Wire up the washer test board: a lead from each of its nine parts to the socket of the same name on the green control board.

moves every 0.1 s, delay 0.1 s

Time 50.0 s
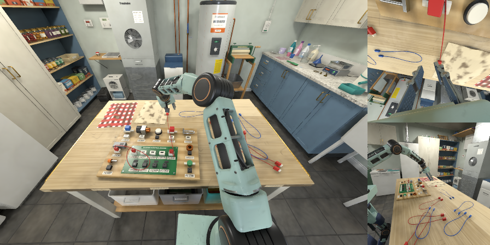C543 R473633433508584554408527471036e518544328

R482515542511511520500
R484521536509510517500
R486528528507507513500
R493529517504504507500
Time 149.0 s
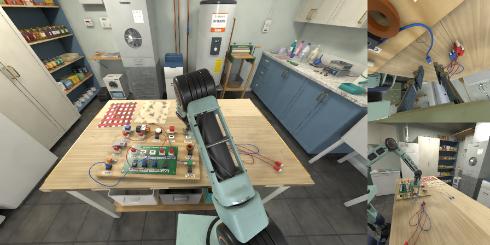C543 R539656359560575472543500590034e504539320

R502512499
hold
hold
hold
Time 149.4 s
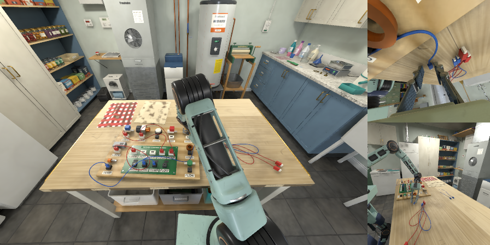C543 R540662358561574472542500591034e503543322

R500500500500500500467
hold
hold
hold
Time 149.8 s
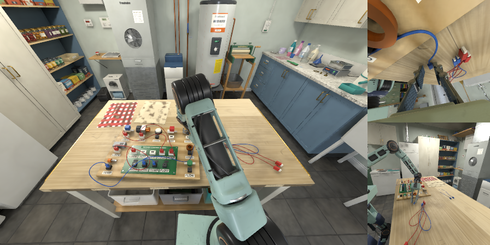C543 R540662358561574472542500591025e503543322

hold
hold
hold
hold
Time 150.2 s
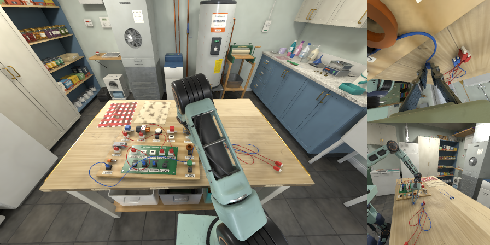C543 R540662358561574472542500591013e503543322

R499486500
R498471501499498501500
R493464502496492504500
R487467502493485507500e512476483
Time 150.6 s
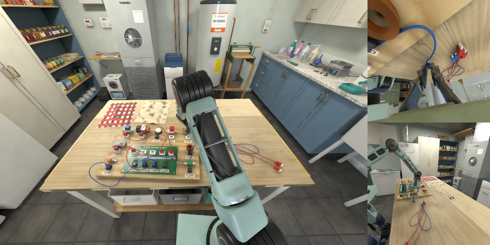C543 R540656359560575473541501591013e504538320

R483474503491482508500
R482480504490480509500
R482483504490479508500
R482484503491479508500
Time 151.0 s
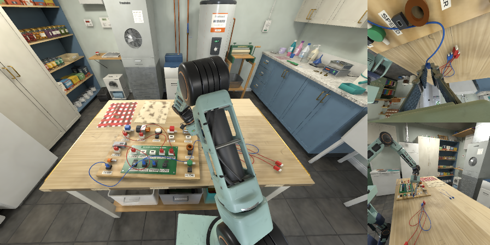C543 R533643360558579479515516598013e508529313

R481483503491478508500
R482484504492479507500
R482484504492479507500
R482483504492478506500
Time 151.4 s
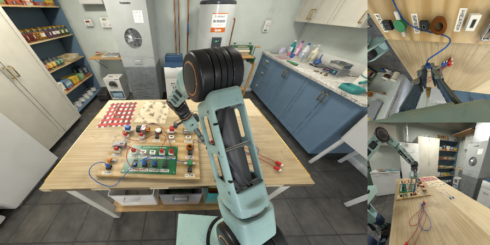C543 R525636361554583487480528594013e511523307

R482483504492477506500
R482484504492478505500
R482484504493477504500
R482483503493477504500
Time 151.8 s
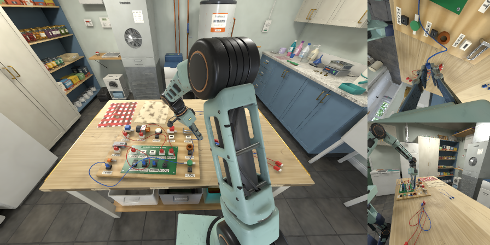C543 R517629363550586494448536577013e513519302

R481483503493477504500
R482484504494477503500
R482484504494477502500
R481484504494477502500
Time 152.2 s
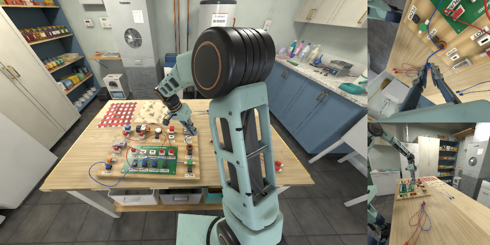C543 R509621364546589503423539550013e515516297

R481485504494476502500
R481486504494476501500
R480485503495476501500
R480486504495476500500
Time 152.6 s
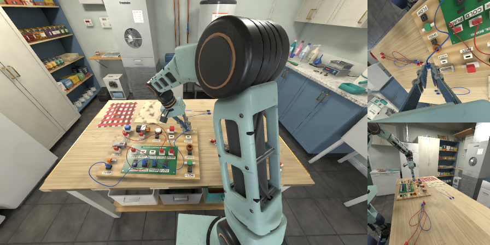C543 R501615366542590511410540516013e516513294

R480486504496476499500
R480486504496476499500
R480487504496476499500
R481488504497478498500
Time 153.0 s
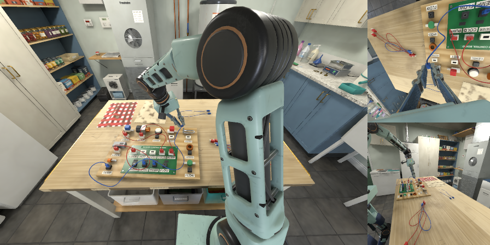C543 R492608367538591519411541480013e517512291

R484490504498481498500
R488493502498486499500
R494496501499492499500
hold
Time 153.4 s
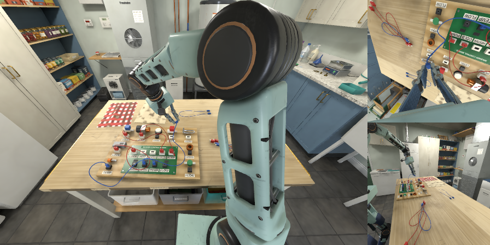C543 R485604369534591526422542454013e517511290

R499500500
hold
R499500500500499500500
R495497501499494499500
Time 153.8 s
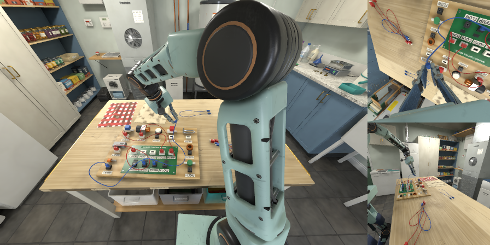C543 R484603369534590526423542452013e517511290

R489494502498488498500
R484490503498482497500
R481488504498478496500
R478487504498475495500
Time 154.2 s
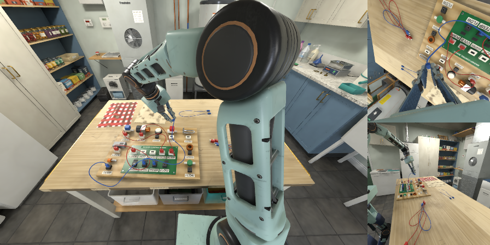C543 R480601370531590530433543439013e516511289

R478489505498475495500
R479491505499475494500
R481493505499475493500
R482496504500475493500
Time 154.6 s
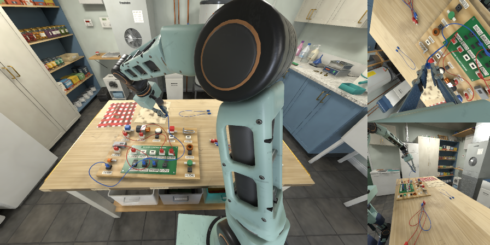C543 R471596372526589538464546418013e515511289

R484499504500475492500
R485502504500476492500e501501504
R486505505500476491500
R488509506501476490500
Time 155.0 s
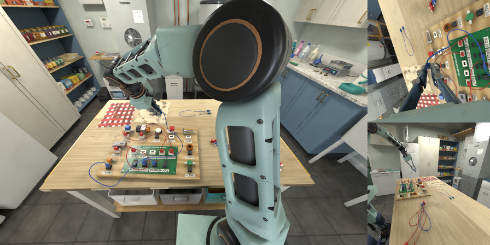C543 R464595374521586547503547412013e515511290

R489512505501476490500
R491515504501476490500
R493518504502477489500
R494521504502477489500
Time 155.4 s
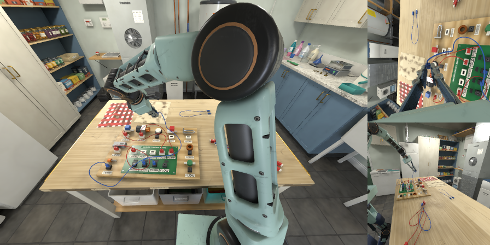C543 R459601376516582554541544420013e515512291

R494524505502477488500
R496525505503478487500
R496527505503478487500
R496526505503479487500
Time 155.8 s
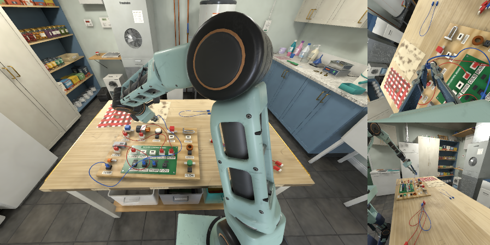C543 R456611378511578562573536442013e513514294

R497526504504479486500
R496526504504479486500
R496526504504480485500
R496526505505481485500
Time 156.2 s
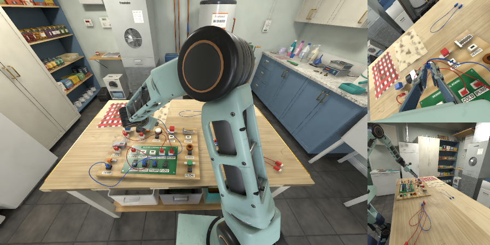C543 R455622380506572569594520471013e510517298

R497529505505482486500
R498531503503488491500
R499531501501495496500e491517518
R500524500
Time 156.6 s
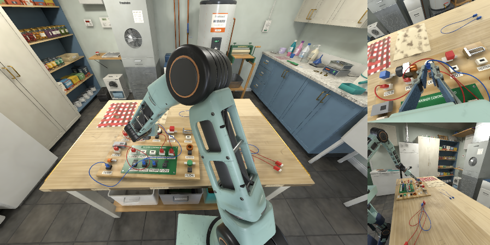C543 R453635382502567574600502495013e504523304

R500514500
R501505499
hold
R500500500
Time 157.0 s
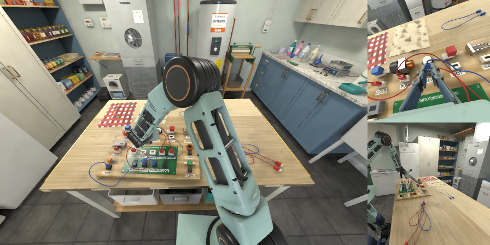C543 R453642382502567575600501497013e502528308

hold
hold
R498503500
R497507501500500499500
R497509501
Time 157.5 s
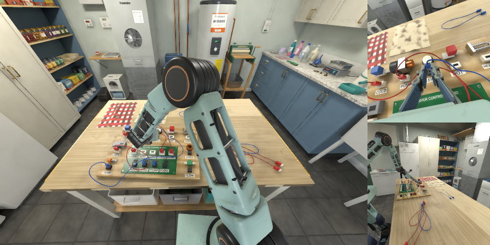C543 R452643382502567574600501496013e501528308

R497509500
R498508500501500500500
R499508500
R499507500
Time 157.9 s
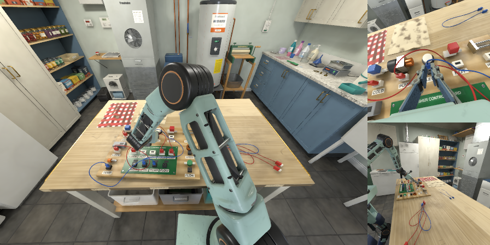C543 R451647383503566575600500496013e499531310

R500506500
R500505500
R500505500
R500505500
